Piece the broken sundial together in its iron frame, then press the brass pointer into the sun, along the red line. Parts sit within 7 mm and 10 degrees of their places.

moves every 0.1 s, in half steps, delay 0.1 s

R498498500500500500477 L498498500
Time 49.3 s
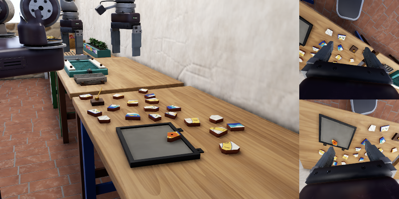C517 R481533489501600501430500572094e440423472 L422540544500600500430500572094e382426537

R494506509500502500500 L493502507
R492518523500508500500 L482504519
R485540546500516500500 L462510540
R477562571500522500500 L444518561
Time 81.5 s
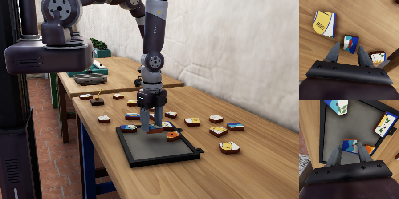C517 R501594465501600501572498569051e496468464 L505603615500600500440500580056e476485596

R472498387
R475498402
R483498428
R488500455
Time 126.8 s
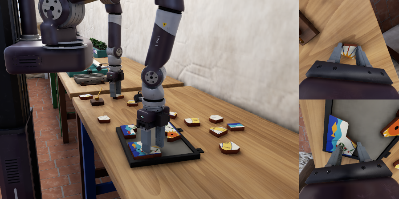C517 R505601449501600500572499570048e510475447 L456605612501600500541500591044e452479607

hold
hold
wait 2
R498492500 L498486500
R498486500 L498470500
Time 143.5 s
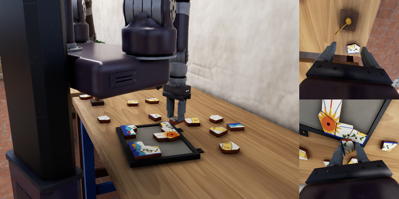C517 R526594495500600501419499558040e525468488 L423588603501600499409500458078e426483556

R501498405498404500500 L463552524502470502500
R500498411500410500500 L482552511504486501500
R498498420500420498500 L493544503504496501500
R499498441500440498500 L500534498
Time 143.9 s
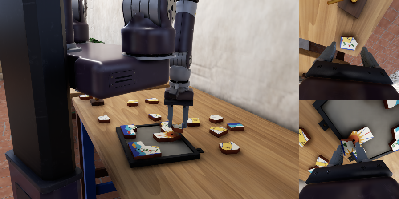C517 R526594474501600501401501489040e531469484 L416600608500600500418500442078e423494558

R499498463498464500500 L501526496
R499504482498482500500 L500518498
R499510492 L500510500
R500510498 L500504500
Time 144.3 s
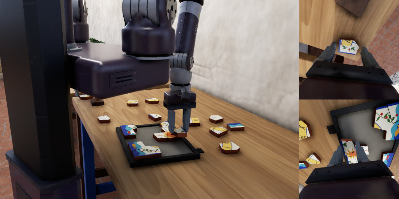C517 R526596469501600500404501472040e533471483 L416604608500600500418500442078e423498559

R500506498 L500502498
R500502498
hold
Re508504512
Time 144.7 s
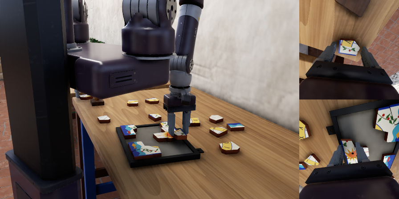C517 R526597469501600500404501472040e533472484 L416605608500600501418500442078e423499559

hold
hold
hold
hold
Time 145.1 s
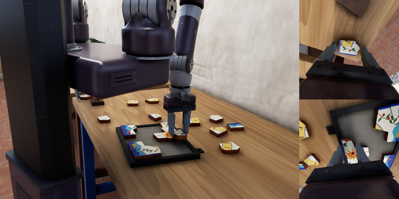C517 R526597469501600500404501472040e533472484 L416605608500600500418500442078e423499559

R501502496
R501506496
R500508498
R500510498 L500496498
R500510498
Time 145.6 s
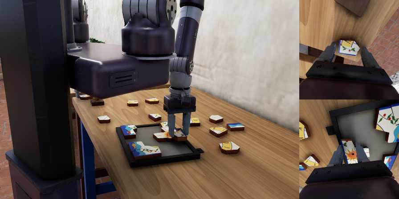C517 R526598469501600500404501472040e534474485 L416605608500600500418500442078e423499559

R501510496
R499510496 L501496496
R498510498
R500508500
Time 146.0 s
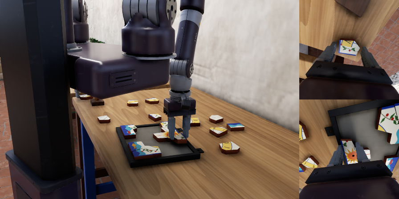C517 R526601469501600500404501472040e534477486 L416605608500600500418500442078e423498559

R502502502
Re505500505
R502498498
hold
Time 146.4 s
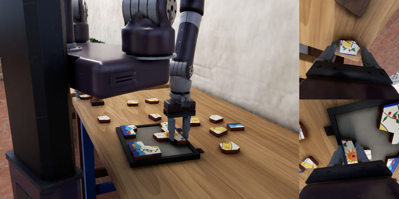C517 R526601470501600500404501472040e534477486 L416605608500600500418500442078e423498559

hold
R500500498502500500510 L498496498500500500470
R500500498500500500503
R500498498500500500500
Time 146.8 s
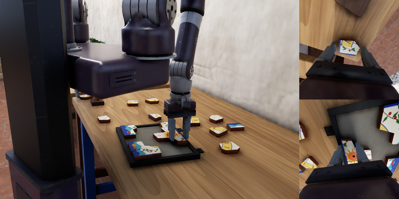C517 R526602470501600501404501472049e535478486 L416605608500600500418500442061e423498559

hold
hold
hold
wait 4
R498486498 L501480496
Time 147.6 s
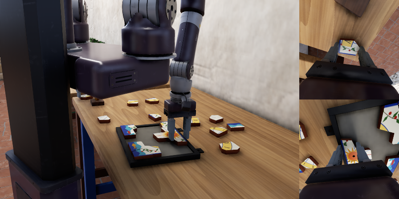C517 R526601470501600501404501472043e535477486 L416605608500600500418500442061e423498559

R503474496 L501462496
R514478488500502500500 L500448498
R531492473500504500500 L503444494
R559498456500510500500 L511436482500506500500
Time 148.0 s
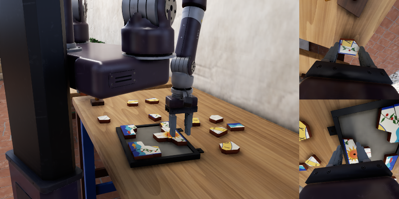C517 R531598467501600501404501474043e538474483 L416594608500600501418501442061e424490558

R581498437500514500500 L525430462500514500500
R591490423500516500500 L549434432498524500500e528422456
R591482415500516500500 L566446406498532500500
R586474408500518500500 L575468392498536500500
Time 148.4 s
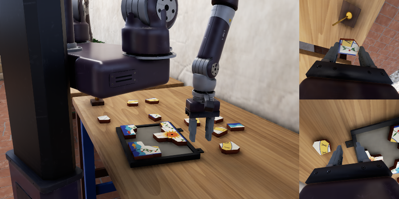C517 R547596453500600501401500484043e560471461 L425583596500600501410500456061e429474549

R579472403500518498500 L578486386498538500500
R571470399498520498500 L580498386498540500500
R564470396498520500500 L580502386498540500500
R559470389498520500500 L582514387498540500500
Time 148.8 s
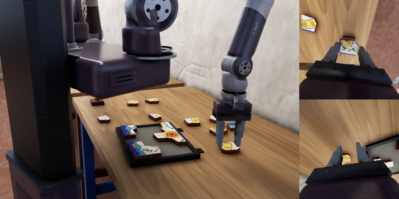C517 R564589429500600501400500499043e569464432 L444582571499600501401499485061e439464539

R549472385498518500500 L580528386498542500500
R538470381498518500500 L580536384498542498500
R529470385498518500500 L575536392498538498500
R515478415498514500500 L553526422498528498500
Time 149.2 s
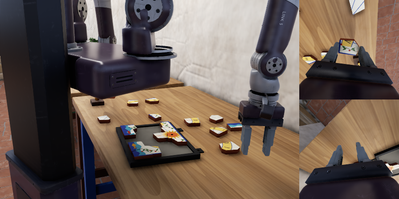C517 R572584405500600501401500512043e567458408 L461589548499600501401499513061e452465532

R507488450498508500500 L529514452498518498500
R504490468498506500500 L518510471498512500500
R503490472 L517510475500510500500
R503490472500504500500 L517508473500510500500
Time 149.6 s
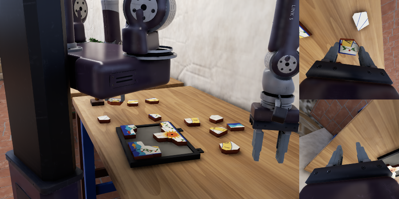C517 R572582399500600500401500516043e565456401 L465592543500600500402500521061e457466529

R503490470500504500500 L518506471500510500500
R502490468500504500500 L519508473500510500500
R500492467500506500500 L519508473500510498500e515510482
R498486443500510498500 L533508451500518498500e528508460
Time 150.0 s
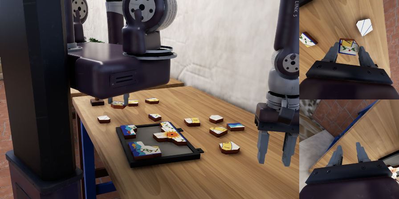C517 R573581392500600500402500519043e563455396 L469593537500600501404500528061e461468525

R494478408500512498500 L557506419498528500500e546506435
R490476388500514500500 L574502396498536500500e563504424
R485480394500514500500 L577500388500540500500e562502414
R484482418500512500500 L579498390500542500500e551504408
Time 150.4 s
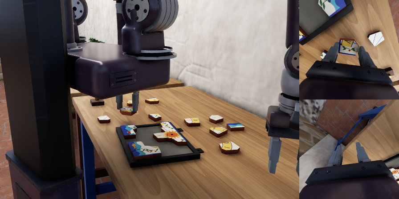C517 R571576370501600501404500529043e555453382 L485595514499600501415499553061e474469511

R487488449 L580498395500540500500e542504406
R492492476498504502500 L579498392498540498500
R495496493 L581500391496540497500
L581500391496540499500
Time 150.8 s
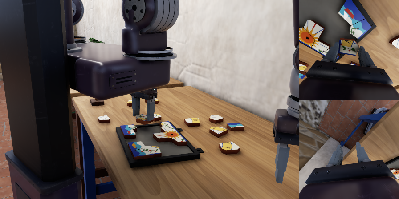C517 R570575365500600500405500532043e551452379 L502595492500600501433499575061e482470492

L583498389498540500500
L581498389498540500500
L581498391496540499500
L576498396496538499500
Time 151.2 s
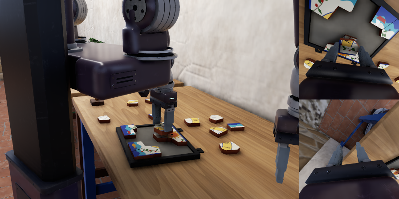C517 R570575365500600500405500532043e551452379 L517595471499600501454499589061e489474476

L570498407496534497500
L551498430498526498500
L535496453498518498500
L516500477
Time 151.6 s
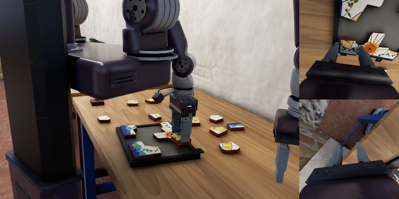C517 R570575365500600500405500532043e551452379 L529594455501600500473500596061e492479468

L505506493
L500508502
L500506502
hold
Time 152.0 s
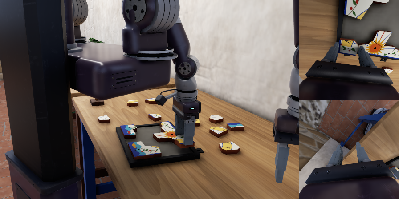C517 R570575365500600500405500532043e551452379 L529596455501600500473500596061e493480467

L498502500
hold
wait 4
R497498504 L497498504
L497498506
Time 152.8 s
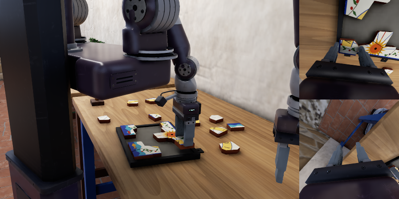C517 R570575365500600500405500532043e551452379 L529596455501600500473500596061e493481467

R497498504
hold
hold
hold
